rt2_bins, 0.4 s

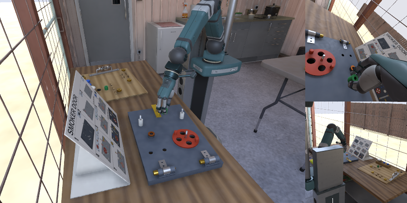R 463 -515 118, 0 0 -100, 60 -80 0, 15, tips 15 32 124, 24 61 125, 7 62 125. Base. Camera 1078 -796 581, -80 29 -53, 33 94 1

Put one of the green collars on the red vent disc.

0 192 160 121 128 128 154 254 128 128 128 128 128 128 128 128 128 128 128 128
